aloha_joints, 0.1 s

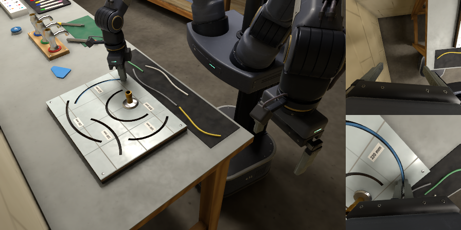R joints -31 55 -16 81 -4 53 53, 514 -21 31, -3 2 -100, -49 -87 0, 5. L joints 33 19 -14 70 -10 78 -44, 372 581 204, 0 0 -100, 0 -100 0, 110. Torso joints 517. Camera 712 802 666, -30 -63 -72, -89 46 -4
[0.572, 0.330, -0.237, 1.215, -0.172, 1.357, -0.771, 1.00, -0.548, 0.962, -0.287, 1.418, -0.077, 0.933, 0.934, 0.04, 0.517]

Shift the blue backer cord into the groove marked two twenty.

[0.572, 0.330, -0.237, 1.215, -0.172, 1.358, -0.771, 1.00, -0.546, 0.963, -0.286, 1.415, -0.077, 0.934, 0.932, 0.20, 0.517]
